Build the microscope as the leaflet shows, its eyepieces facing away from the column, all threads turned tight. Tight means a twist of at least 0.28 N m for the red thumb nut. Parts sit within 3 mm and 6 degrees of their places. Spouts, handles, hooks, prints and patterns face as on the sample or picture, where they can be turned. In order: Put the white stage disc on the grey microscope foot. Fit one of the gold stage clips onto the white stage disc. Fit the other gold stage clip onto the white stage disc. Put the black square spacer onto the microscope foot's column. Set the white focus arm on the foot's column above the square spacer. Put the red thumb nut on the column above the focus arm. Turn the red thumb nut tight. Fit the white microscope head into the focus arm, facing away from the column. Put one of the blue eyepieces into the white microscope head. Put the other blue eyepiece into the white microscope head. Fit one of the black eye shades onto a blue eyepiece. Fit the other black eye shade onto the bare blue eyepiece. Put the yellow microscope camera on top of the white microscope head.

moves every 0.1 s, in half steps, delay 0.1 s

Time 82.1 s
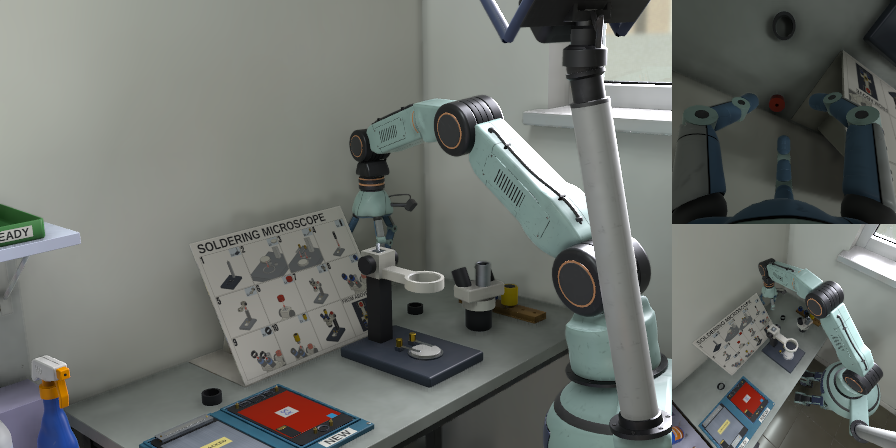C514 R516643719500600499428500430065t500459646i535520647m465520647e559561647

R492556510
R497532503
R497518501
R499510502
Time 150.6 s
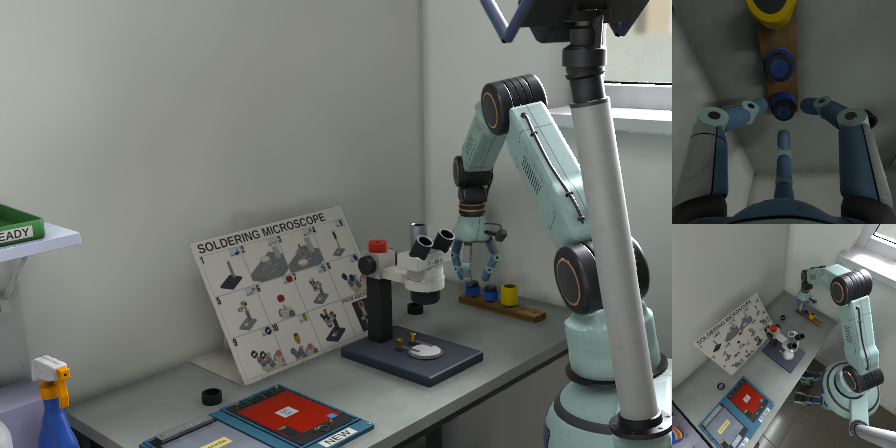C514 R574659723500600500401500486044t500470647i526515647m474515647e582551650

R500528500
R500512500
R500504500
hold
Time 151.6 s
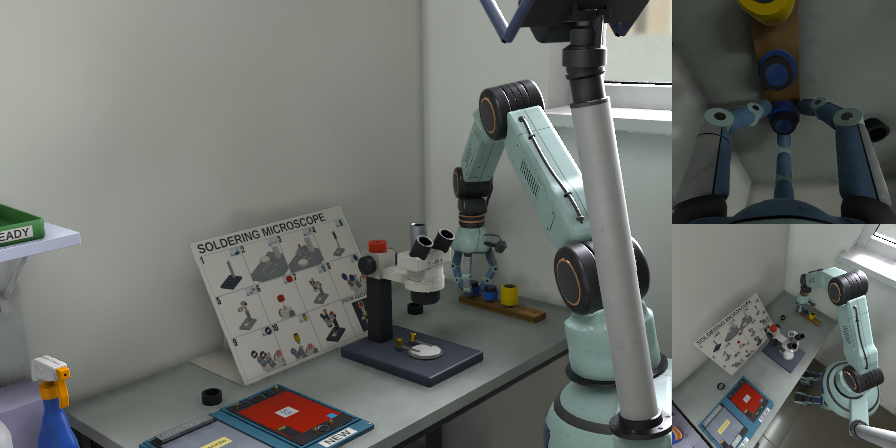C514 R574663723500600500401500486033t500476647i522512647m479512647e581553651

Rt500501500i496498500m501499500
Rt500505498i495497498m506497497
Rt500512494i487492493m514492492
Rt500519491i480488489m522488488
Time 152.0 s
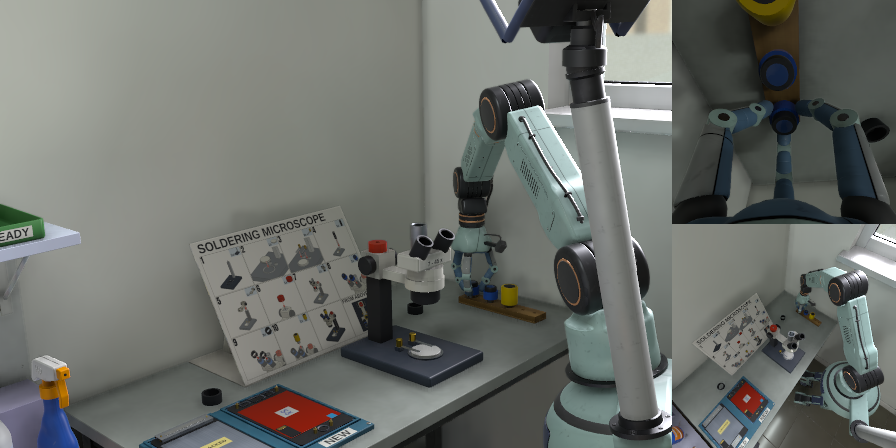C514 R574663723500600500401500486029t500478647i520511647m481511647e581553651

Rt500519491i479488488m522487488
Ri479488488
Rm521487488
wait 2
R500486500
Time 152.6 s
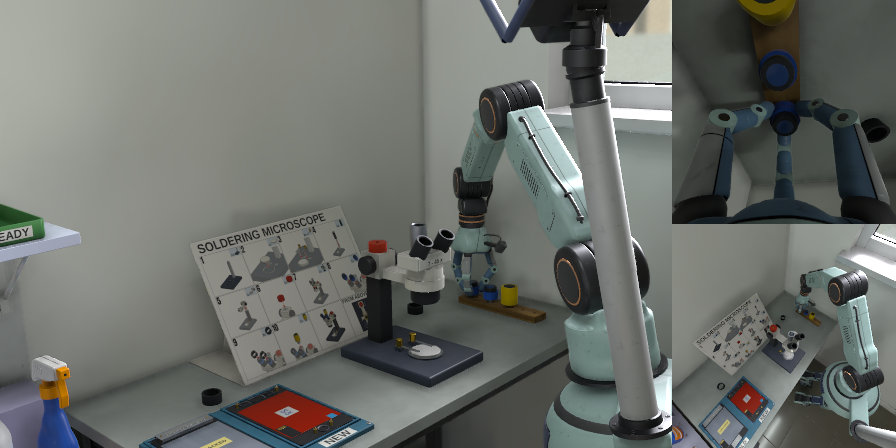C514 R574663723500600500401500486028t500479647i520511646m481511646e581553652

R499470497
R489454485503500503500
R478442468505498504500
R468432449506498507500
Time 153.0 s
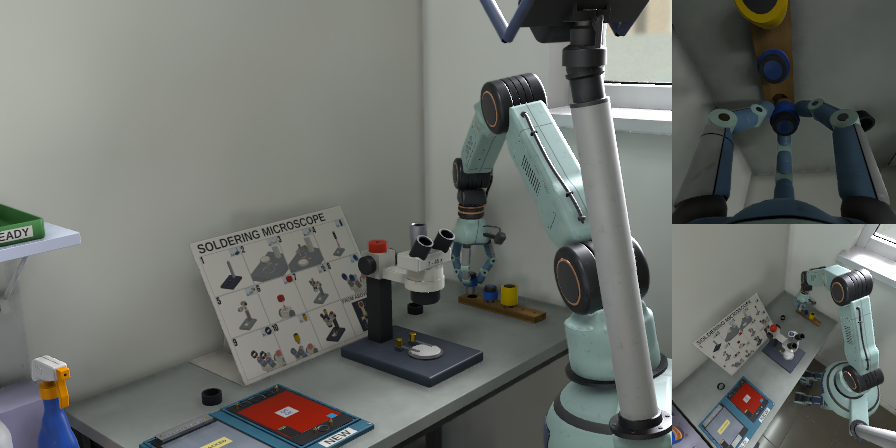C514 R572655721499600501401499486028t500479647i520511646m481511646e582549648

R459424438508498507500
R455422432507496509500
R454422429505496508500
R455422432507498509500
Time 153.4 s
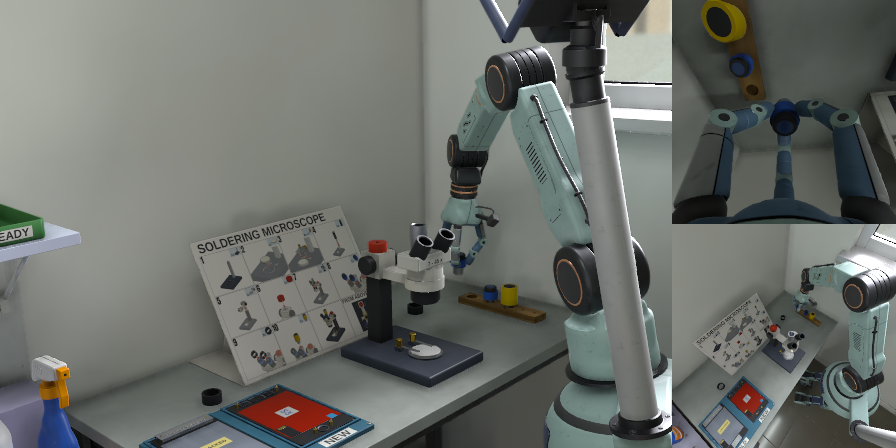C514 R562637706493599508402494483028t500479647i520511646m481511646e581534627

R455422432508498507500
R456422430508496507500
R456424428507496509500
R462426424507498509500
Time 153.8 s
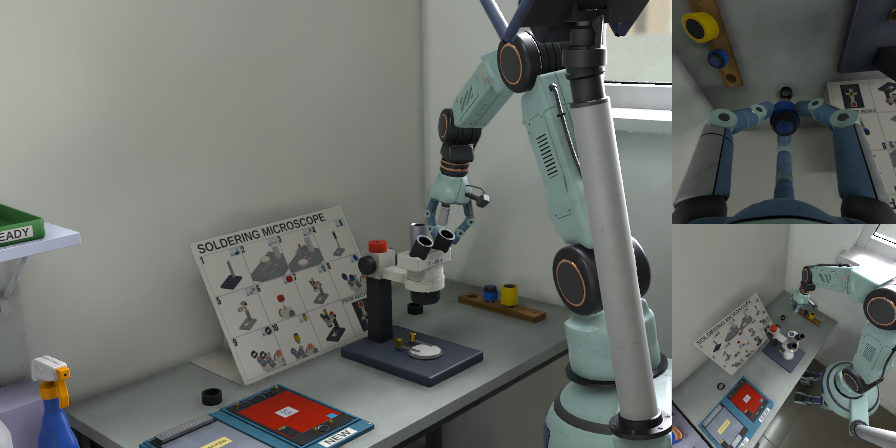C514 R554623693487598514402490481028t500479647i520511646m481511646e583527611

R466428421507498509500
R468430415507496509500
R473434413507496509500
R479436409507496509500i478489488
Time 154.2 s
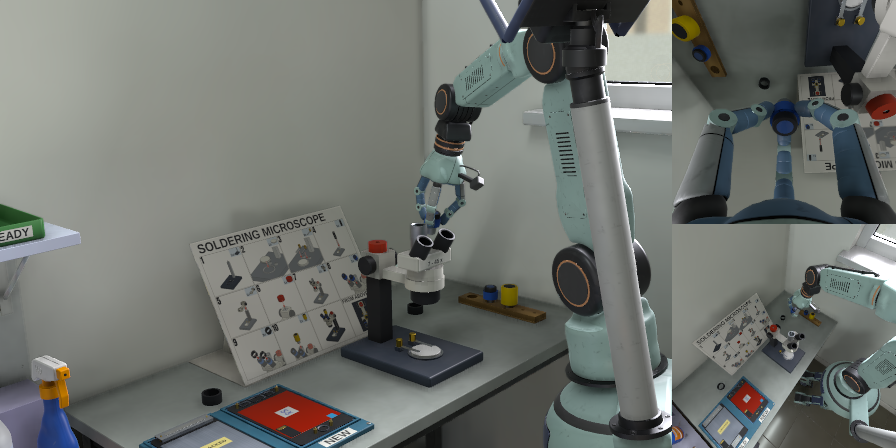C514 R545606673480596521404484478028t500479647i520511646m481511646e593521585

R484448422505498508500
R492474459502498505500
R497492490
hold
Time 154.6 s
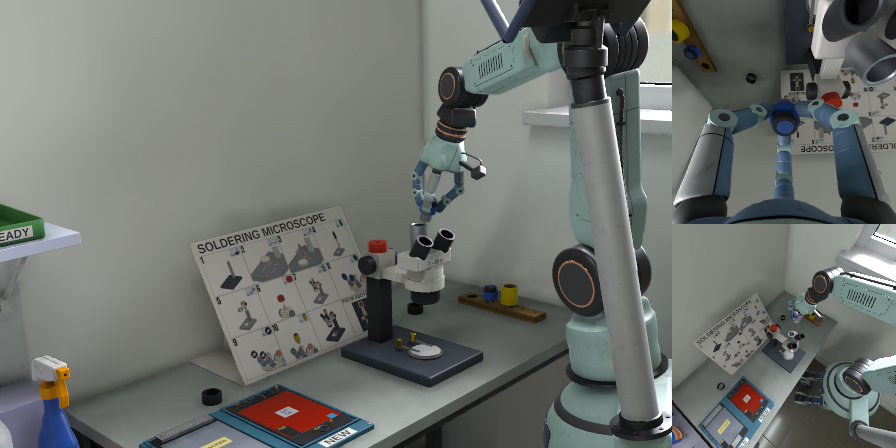C514 R543599662476594524405481476028t500479647i519511646m481511646e599521574

hold
R484492496497502497500
R465482491494502493500
R447470476491502490500
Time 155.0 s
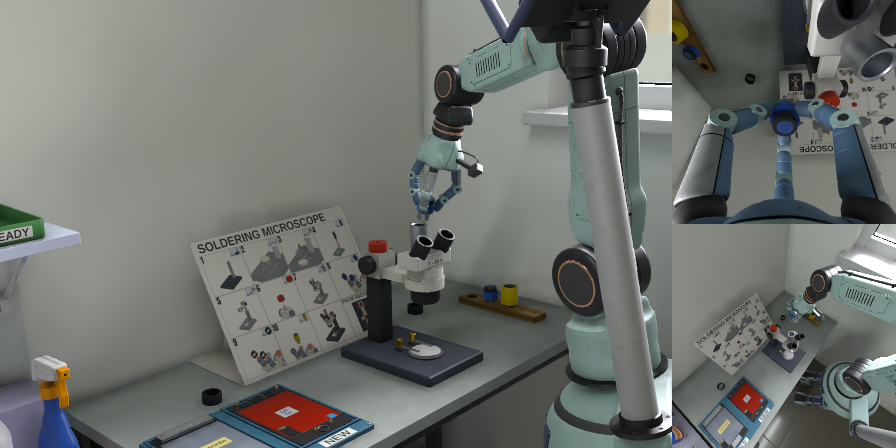C514 R540597661478595522404483477028t500479647i519511646m481511646e599521577

R440460456489504489500
R447458435488504491500
R464460420492502493500
R487468408496500499500
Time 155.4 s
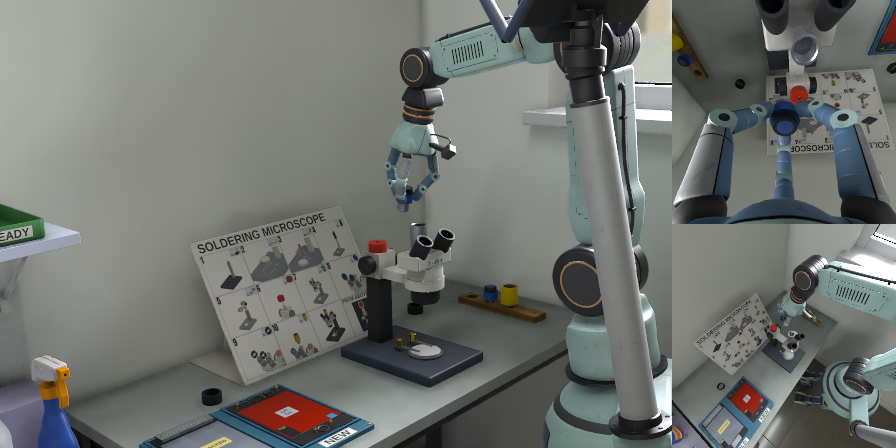C514 R530589651485598516403488481028t500479647i519511646m481511646e600520580

R509478401504498506500
R536492404513494516500
R554504411521490523500
R561512422525490524500
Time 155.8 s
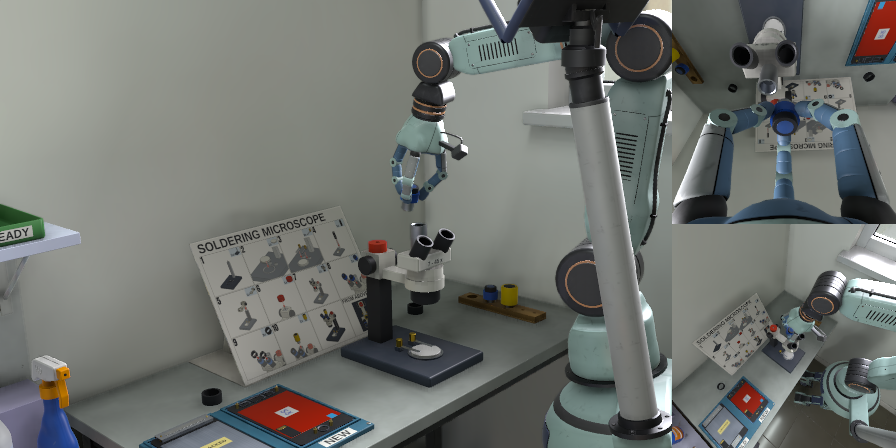C514 R535586629476594524405481476028t500479647i519511646m481511646e625523570

R554518435523492524500
R534528461513494516500
R513534481
R500528496
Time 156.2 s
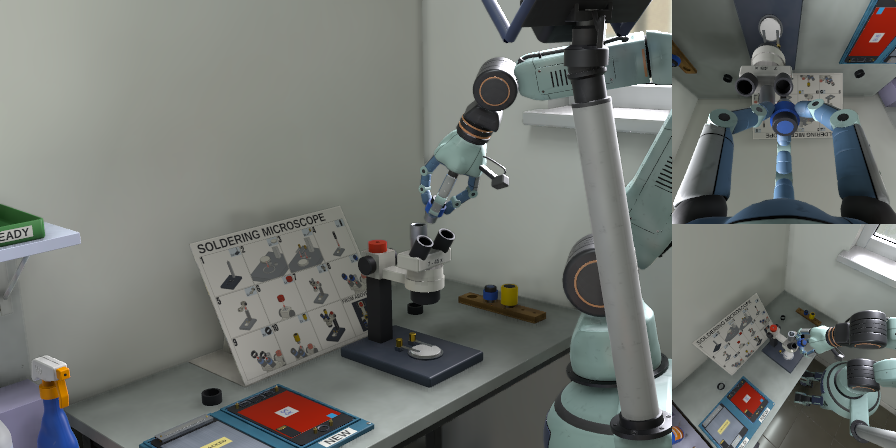C514 R543592620463587534409473469028t500479647i519511646m481511646e647531571

R497516501
R500510500
hold
hold
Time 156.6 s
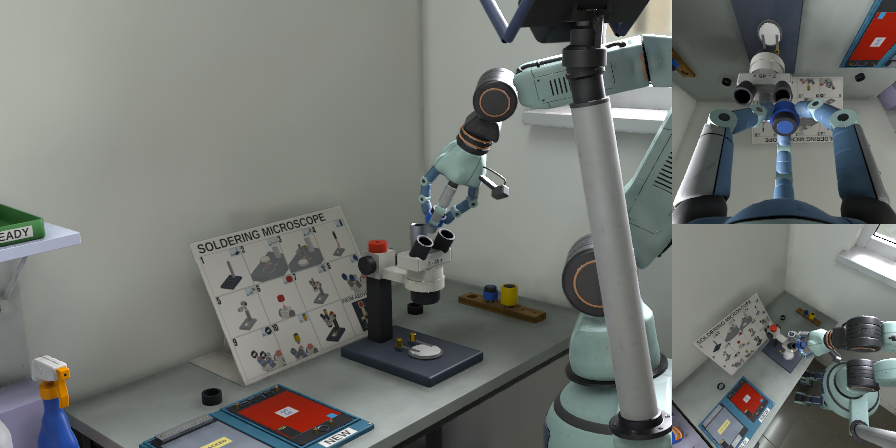C514 R543594620464587533409474469028t500479647i519511646m481511646e646530571

R499500502
hold
hold
R496512505503502499500
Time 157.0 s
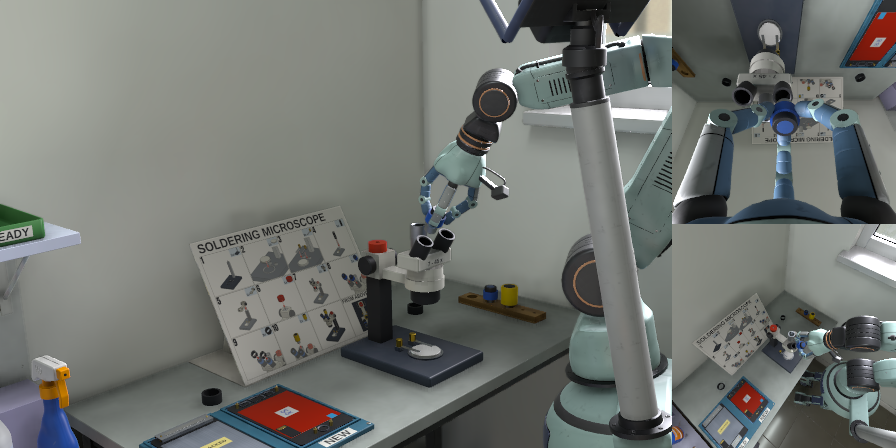C514 R543595620464587533409474469028t500479647i519511646m481511646e646530571

R492522510505502498500t500517492i478488487
R492522510
R493520508502500501500
R493518506
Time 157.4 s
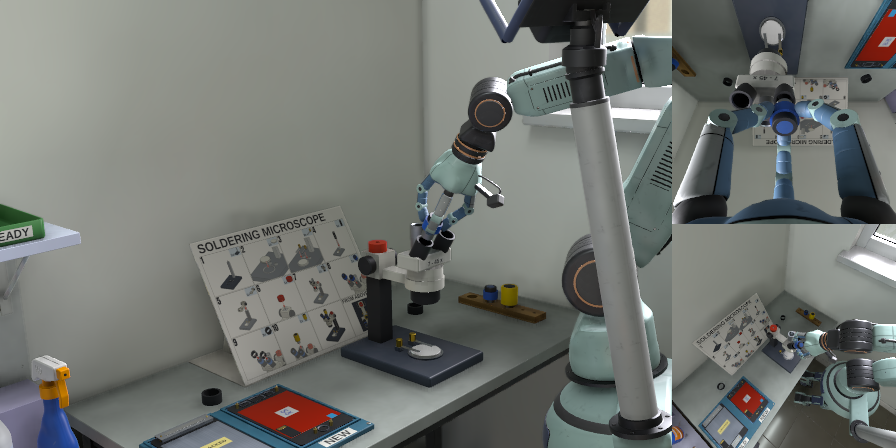C514 R541599622465587535408475470027t500479647i519511646m481511646e644529573

R493516506
R493516506
R493514506
R493514506
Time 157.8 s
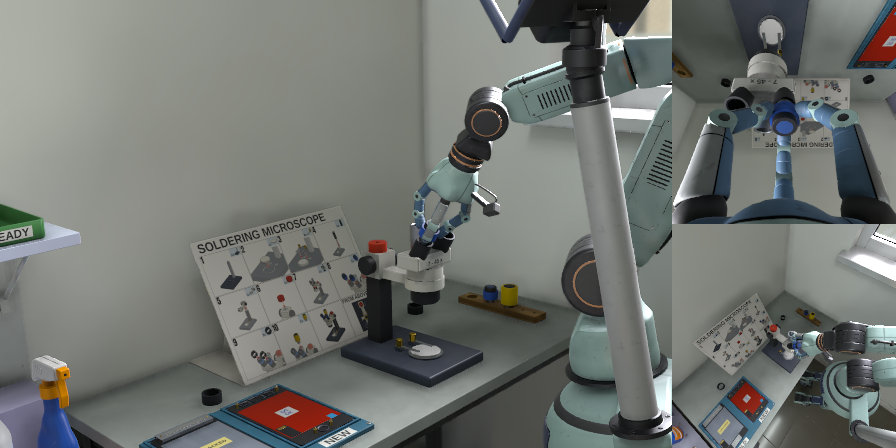C514 R539603623465587536408475470027t500479647i519511646m481511646e640527572

R493514506
hold
hold
hold
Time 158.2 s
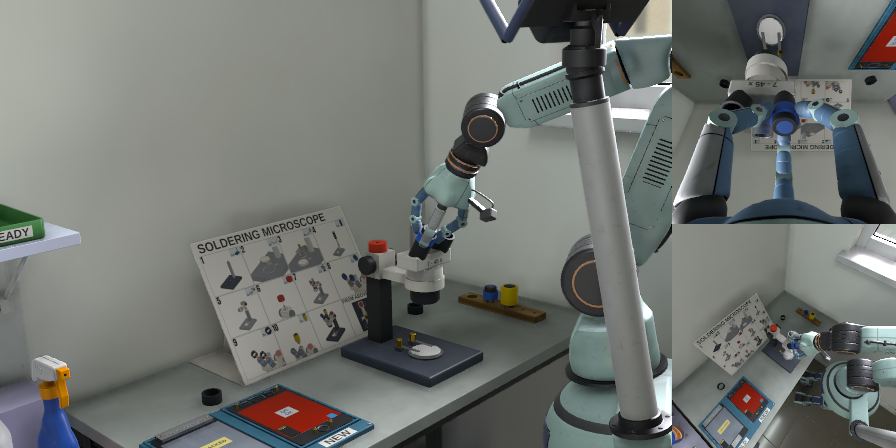C514 R539604624465587536408475470027t500479647i519511646m481511646e638527572

R499502502
hold
R497502501
hold
hold
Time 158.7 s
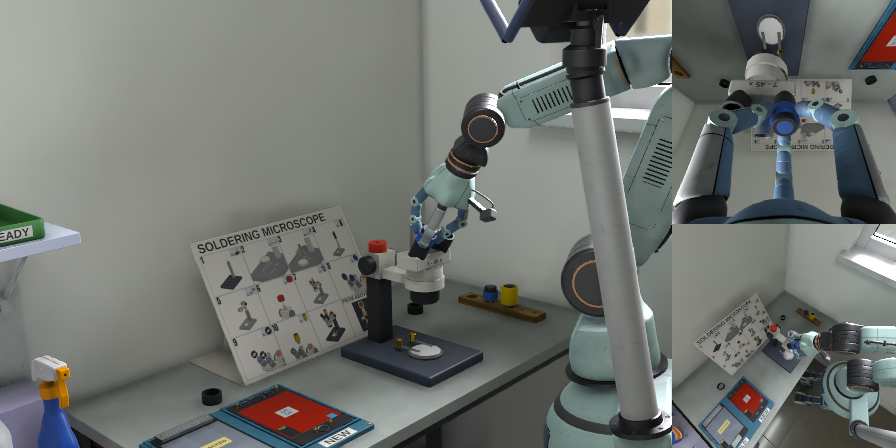C514 R538604624465586536408475470027t500479646i519511646m481511646e638527572

R500502500
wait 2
Rt500513494i484490491m516490492
Rt500504499i494496498m506497498
Rt500499500i501501500m499500500
Rt500497500i502502500m497501500
Rt500495500i504502500m496502500
Rt500492500i506503500m494504500
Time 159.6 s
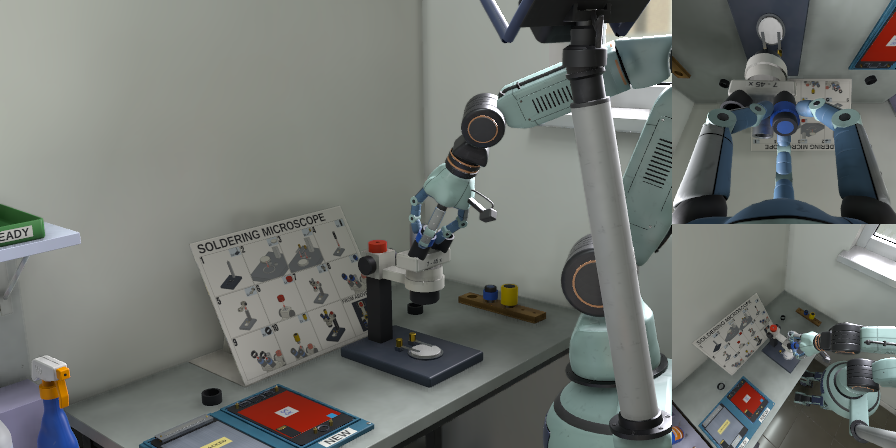C514 R538605624465586536408475470033t500477647i521513646m478512647e638527572

Rt500494500m496503500
Ri502501500
hold
hold
R500498500
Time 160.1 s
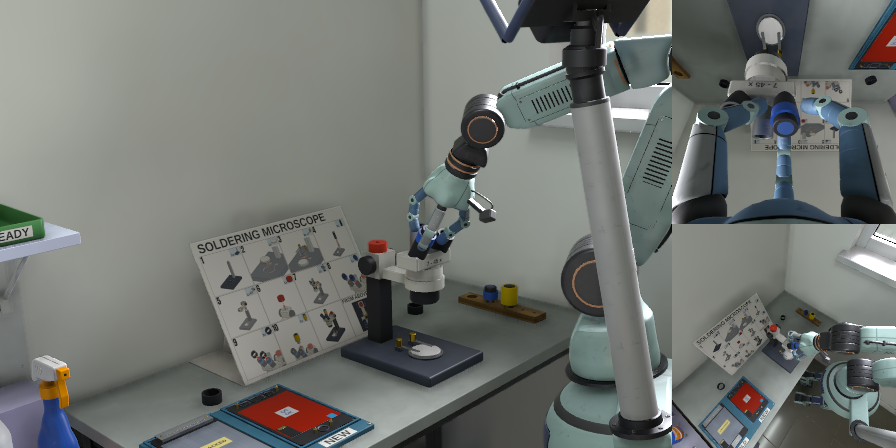C514 R538605624465586536408475470044t500470647i526515646m474515647e638527572

R507484494
R507468492499500497500
R493460506492502493500
R475458527483502483500
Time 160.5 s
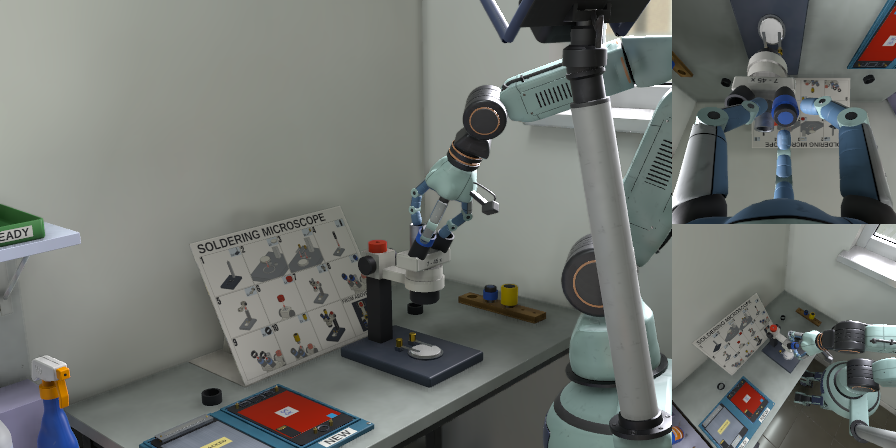C514 R539599624467588534407476471044t500470647i526515646m474515647e638527572

R451464550472502472500
R440474569466502466500
R456494590464502465500
R485516603465502468500
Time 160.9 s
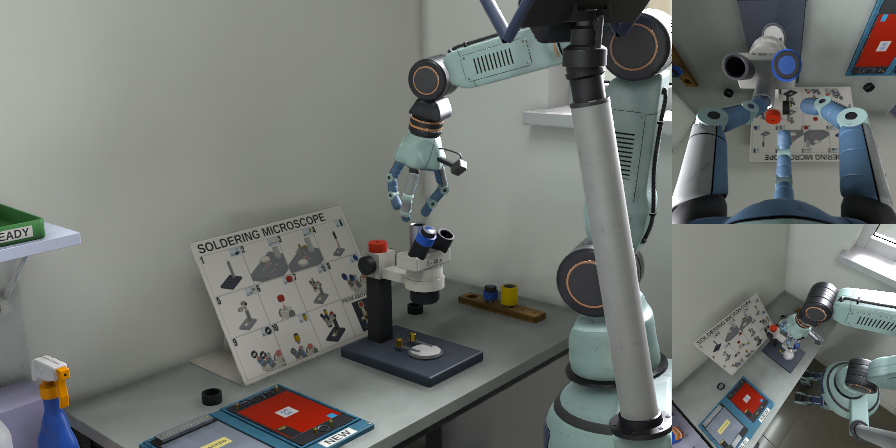C514 R530593637489599512403492476044t500470647i526515646m474515647e605520579

R517532603478504479500
R540544594491504490500
R555550587499504497500
R557552581503504499500
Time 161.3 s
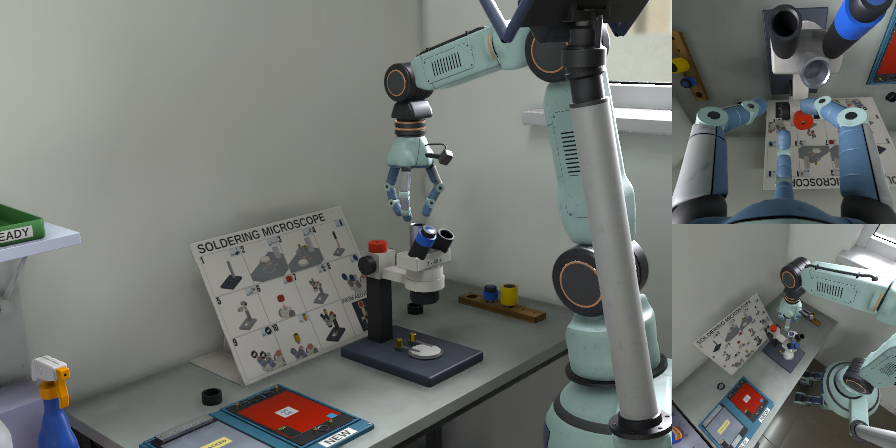C514 R536602657499600500402499478044t500470647i526515646m474515647e589522591

R562556579503504499500
R562556574503504499500
R564554573
R564554573503502499500
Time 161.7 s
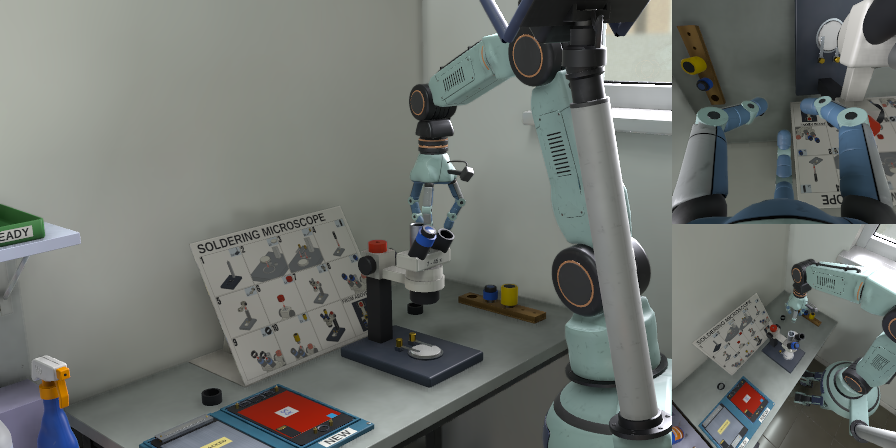C514 R550613674499600500402499481044t500470647i526515646m474515647e585524600

R564556575503504499500
R562556574
R563556572503502499500
R564556573501502498500
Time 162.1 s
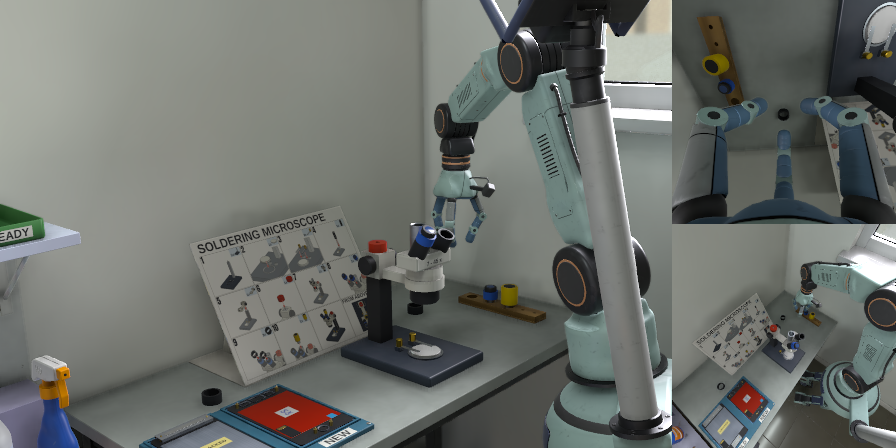C514 R561624688499600500402499482044t500470647i526515646m474515647e583526610

R564556575501504498500
R563556577503504499500
R561554572
R558554567503502499500
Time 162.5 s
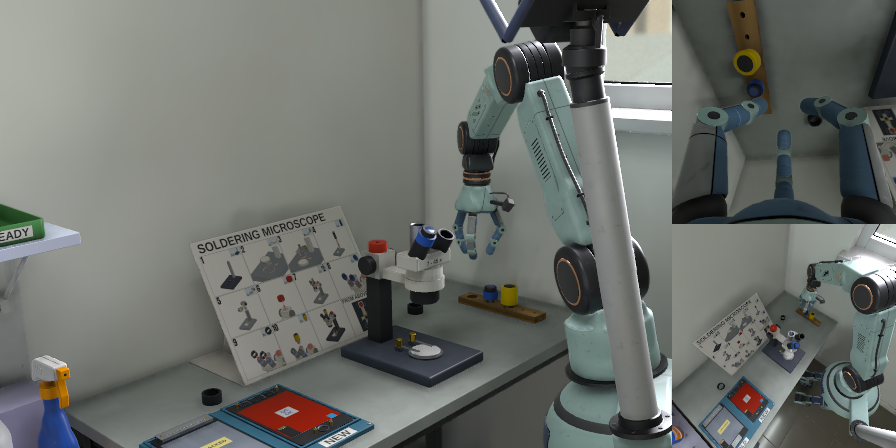C514 R575636704499600500401499485044t500470647i526515646m474515647e584533626

R540552547
R522548527501502498500
R508534512
R503522503
